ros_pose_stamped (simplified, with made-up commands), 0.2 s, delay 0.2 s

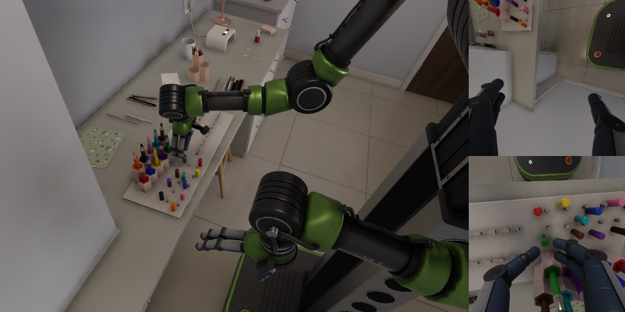R 521 -123 64, 0 12 -99, 0 99 12, 20, tips 0 -19 145, 12 18 147, -12 18 147. L 246 222 206, 47 0 -88, -88 0 -47, 126, tips 0 75 145, 12 -74 147, -12 -74 147. Base. Camera 231 463 785, 13 -65 -75, -95 -31 11
right_pose: {position: {x: 0.5211, y: -0.1233, z: 0.0644}, orientation: {x: 0.001, y: -0.998, z: -0.060, w: 0.001}}
right_gripper: {position: 0.0200}
right_thumb: {thumb_x: 0.0000, thumb_y: -0.0192, thumb_z: 0.1454}
right_index: {index_x: 0.0115, index_y: 0.0178, index_z: 0.1467}
right_middle: {middle_x: -0.0115, middle_y: 0.0179, middle_z: 0.1471}
left_pose: {position: {x: 0.2461, y: 0.2218, z: 0.2063}, orientation: {x: -0.687, y: 0.686, z: -0.172, w: 0.170}}
left_gripper: {position: 0.1261}
left_thumb: {thumb_x: 0.0000, thumb_y: 0.0752, thumb_z: 0.1454}
left_index: {index_x: 0.0115, index_y: -0.0741, index_z: 0.1465}
left_middle: {middle_x: -0.0115, middle_y: -0.0741, middle_z: 0.1465}
base: {forward: 0.0000, left: 0.0000, turn_left: 0.000}

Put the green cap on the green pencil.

right_pose: {position: {x: 0.5212, y: -0.1236, z: 0.0485}, orientation: {x: -0.004, y: -0.998, z: -0.063, w: -0.002}}
right_gripper: {position: 0.0202}
right_thumb: {thumb_x: 0.0000, thumb_y: -0.0196, thumb_z: 0.1453}
right_index: {index_x: 0.0115, index_y: 0.0179, index_z: 0.1467}
right_middle: {middle_x: -0.0115, middle_y: 0.0180, middle_z: 0.1470}
left_pose: {position: {x: 0.2460, y: 0.2219, z: 0.2063}, orientation: {x: -0.687, y: 0.686, z: -0.171, w: 0.170}}
base: {forward: 0.0001, left: 0.0000, turn_left: 0.000}
